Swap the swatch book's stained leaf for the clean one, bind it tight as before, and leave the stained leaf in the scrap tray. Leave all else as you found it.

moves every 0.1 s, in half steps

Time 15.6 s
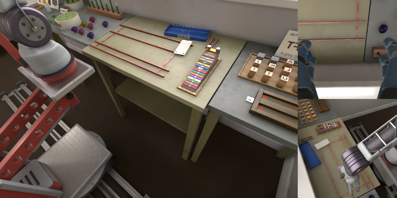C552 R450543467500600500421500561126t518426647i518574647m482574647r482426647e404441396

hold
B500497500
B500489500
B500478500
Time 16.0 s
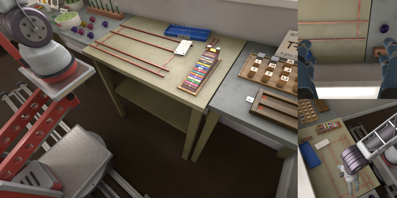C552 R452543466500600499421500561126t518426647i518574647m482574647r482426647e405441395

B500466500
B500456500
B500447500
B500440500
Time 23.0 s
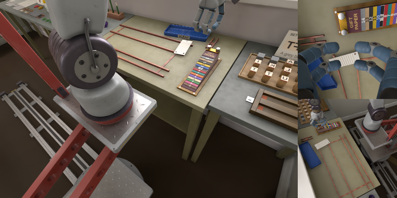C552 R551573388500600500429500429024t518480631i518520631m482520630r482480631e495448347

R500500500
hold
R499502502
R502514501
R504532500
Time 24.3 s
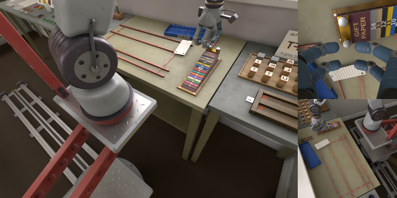C552 R554589388501600500429501430024t518480631i518520631m482520630r482480631e504454353

R500510500
R500516500
R500518500
R500516500
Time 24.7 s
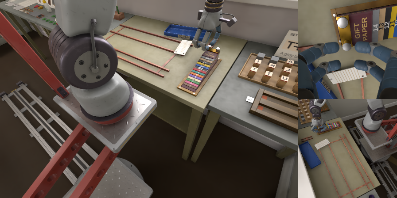C552 R554592388501600500429501430024t518480631i518520631m482520630r482480631e506455354

R500510500
hold
R500502500
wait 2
Rt500504500i500496500m500497500r500504500
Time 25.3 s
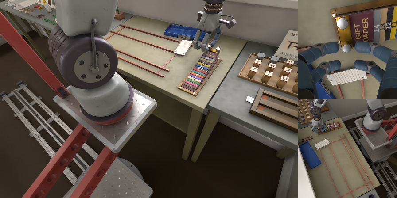C552 R554593389501600500429501430024t518480631i518520631m482520630r482480631e507456355

Rt500505500i500495500m500495500r500505500
Rt500505500i500495500r500505500
Rt500503500i500495500m500495500r500505500
Rt500503500i500495500m500495500r500505500
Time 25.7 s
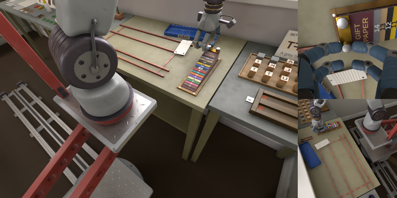C552 R554593389501600500429501430013t518485631i518514631m482514630r482486631e507456355

Rt500498499i500499500m500495500r500505500
Rm500495500r500505500
Ri500500499m500495500r500505500
Rt500499500m500495500r500505500
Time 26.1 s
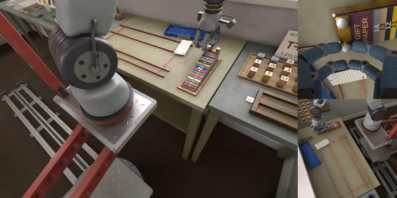C552 R554593388501600500429501430015t518483630i518514631m482508631r482492631e507456355

Rt500501500i500499499m500498500r500502499
Rt500509496i500488493m500490493r500510492
Rt500516491i500477485m500481484r500520484
Rt500519487i500472479m500475478r500525478
hold
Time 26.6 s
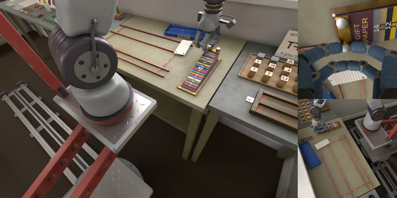C552 R554593389501600500429501430010t518487630i518512630m482505628r482495628e507456355

Rt500520487i500471479m500474480r500525480
hold
Ri500471478
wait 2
R498502499500484500500
R498502496500468500500
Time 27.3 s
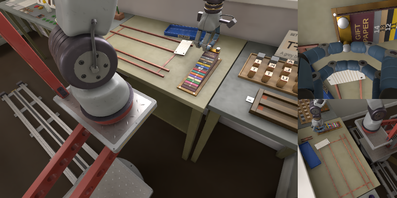C552 R553593388501600500431500427010t518487630i518513631m482505629r482495629e507456355

R496502495500460500500
R496504495500460500500
R497504494500460500500
R497504494500462500500
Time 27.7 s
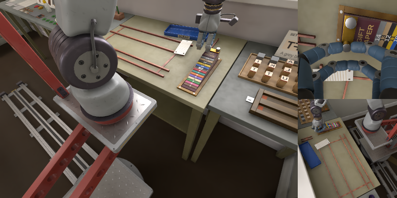C552 R553593387501600500457500410010t519487630i518513631m482505629r482495629e506455354

R498504496500476500500
hold
hold
R499504497501484503500
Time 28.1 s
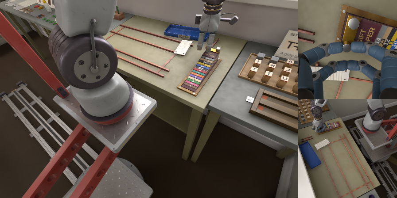C552 R553593387501600500465500406010t518487630i518513631m482505629r482495629e506455354

R498504495499468502500
R498504495500462500500
R498504495500460500500
R499504493500460500500
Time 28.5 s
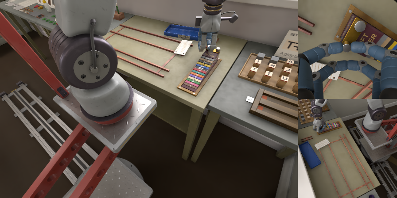C552 R552593386501600500488500401010t518487630i518513631m482505629r482495629e506455354

R499504493500464500500
R500504496502476501500
R499504497
hold
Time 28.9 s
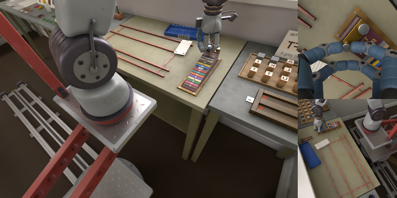C552 R552593385501600500505500400010t518487630i518513631m482505629r482495629e506455353

hold
Rt500510493i500483490m500486490r500515490
Rt500501500i500499500m500499500r500501500
Rt500499500i500500501m500500501r500500501
Ri500501500m500500499r500499500
Rt500499500i500501500m500500499
Rm500500499r500500499
Rt500495500i500505500m500504500r500496500
Rt500492501i500509500m500511500r500489500
Rt500492500m500513500r500488500
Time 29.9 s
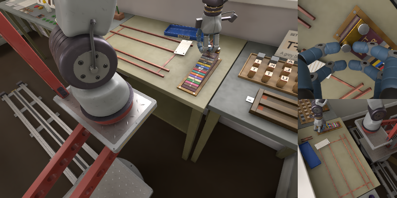C552 R552593385500600501505501400022t518480631i518518631m482511630r482489630e506455353

Rt500498500i500504500
Rt500502500i500500499r500495501
Ri500499500m500502501
Ri500499500
hold
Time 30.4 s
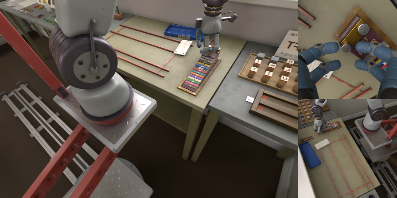C552 R552593385500600501505501400026t518479631i518521631m482521631r482480631e507455353

hold
R500494500
R500488500500498500500
R501482498498488499500
R504478493498474499500
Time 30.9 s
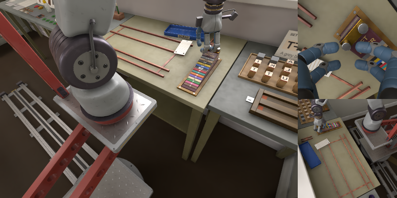C552 R552591385500600500509500400026t518479631i518521631m482521631r482480631e505454352

R510482487500448500500
R515490481500426500500
R520496477500408500500
R523498476500400500500
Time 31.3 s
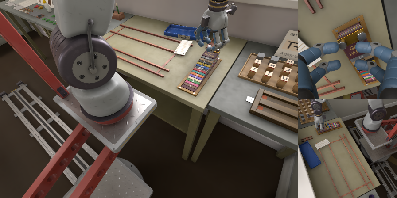C552 R555589382500600500546500411026t518479631i518521631m482521631r482480631e505453349

R526500478498394499500
R528500479498394499500
R529500482498394499500
R529502484500396500500
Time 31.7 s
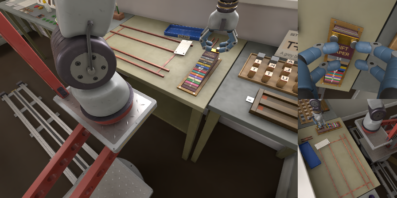C552 R561588377500600500597500475026t518479631i518521631m482521631r482480631e508454347

R528504491500404500500
R523508492500418500500
R515514497498444499500
R508520498498468499500
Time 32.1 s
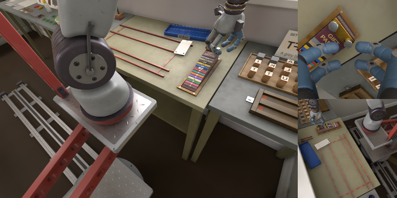C552 R566590375500600500595500532026t518479631i518521631m482521631r482480631e512456347

R503518499500486500500
R501512498
R500506500
hold
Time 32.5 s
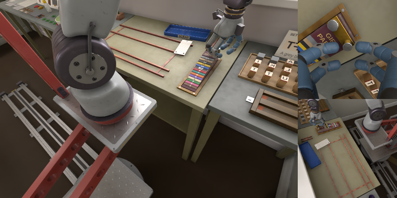C552 R566593375500600500592500538026t518479631i518521631m482521631r482480631e513457348

hold
R501502503
R500502504
hold
hold
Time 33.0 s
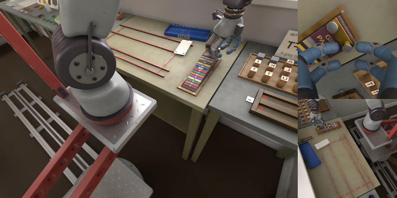C552 R566593376500600500592500538026t518479631i518521631m482521631r482480631e514457348

hold
Rt500504500i500497500m500496500r500504500
Rt500505500i500495500m500495500r500505500
Ri500495500m500495500r500505500
Rt500503500i500495500m500495500r500505500
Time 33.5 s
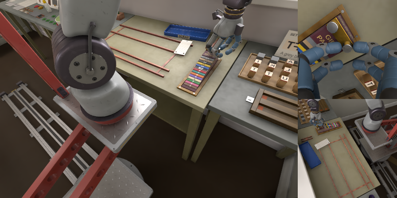C552 R566593376500600500592500538017t518484631i518517631m482517631r482484631e514457348

Rt500503500i500495500m500495500r500505500
Rt500503500i500495500m500495500r500505500
Rt500499500i500500499m500495500r500505500
Rm500495500r500505500
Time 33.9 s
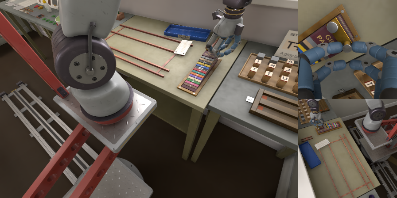C552 R566593376500600500592500538013t518485631i518514631m482511631r482490631e514457348

Ri500500499m500494499r500505499
Rt500501500m500497500r500503500
Rt500509495i500488494m500490493r500510493
Rt500516490i500478486m500481484r500520484
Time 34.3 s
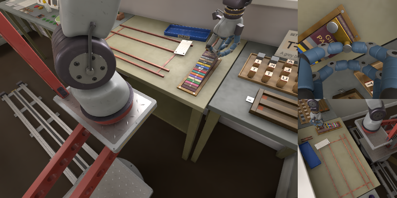C552 R566593376500600500592500538010t518487630i518513630m482506630r482494629e514457348

Rt500519486i500472479m500475477r500525477
Rt500518487m500476479r500524479
Rt500519487i500471479m500474480r500525480
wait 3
R502502501500484500500
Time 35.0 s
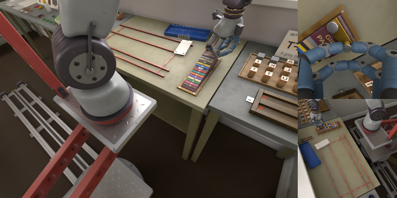C552 R566593376500600500592500538009t518488630i518513630m482505629r482495629e514457348

R503502502500468500500
R505502503500462500500
R505502503500462500500
R505502503498460499500
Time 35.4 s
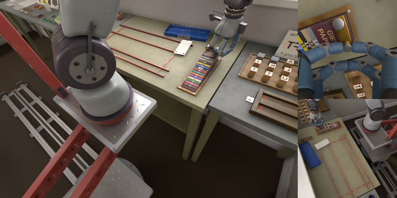C552 R567593376500600501579499562009t519488630i518513630m482505629r482495629e514458349

R504502505498462499500
R502502504499476502500
hold
R500502500500498500500
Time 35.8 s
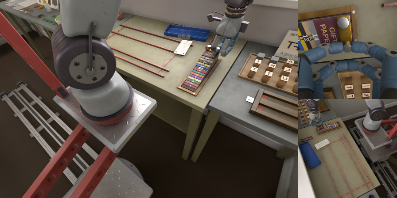C552 R567593377500600500569500572009t519488630i518513630m482505629r482495629e515458349

hold
hold
R502502501500484500500
R502502504500470500500
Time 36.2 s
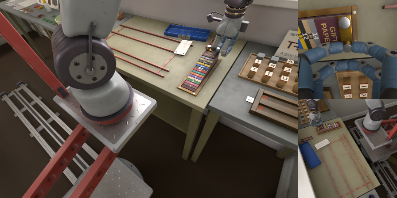C552 R568593377500600501563500577009t519488630i518513630m482505629r482495629e514458349

R504502505498462499500
R504502505498460499500
R503504506500460500500
R502504505500464500500
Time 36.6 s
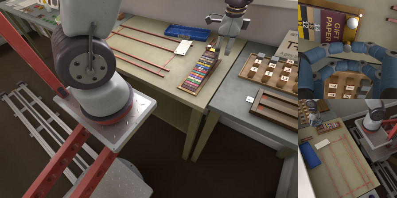C552 R568593378500600501540500592009t519488630i518513630m482505629r482495629e515458350

R501502503500476500500
hold
R500504500
hold
Rt500515491i500477484m500480485r500521485
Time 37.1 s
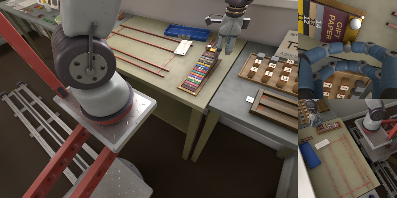C552 R568593378500600501533499594009t519488630i518513630m482505629r482495629e515459350

Rt500505498i500491496m500492496r500508496
Rt500499500i500499500m500499500r500501500
Ri500501500m500501500r500499500
Rt500499499
Ri500501500m500500499r500500499
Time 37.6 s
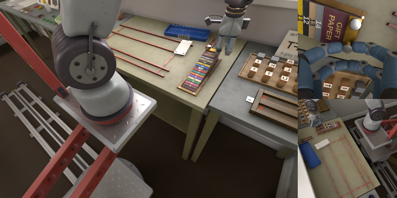C552 R568593378500600500533500594013t519486630i518515630m482507630r482493630e515459350

Rt500497500i500502500m500502499r500498499
Rt500494500i500506500m500508500r500492500
Rt500492500i500509500m500513500r500488500
Rt500496500i500506500m500511501r500489501
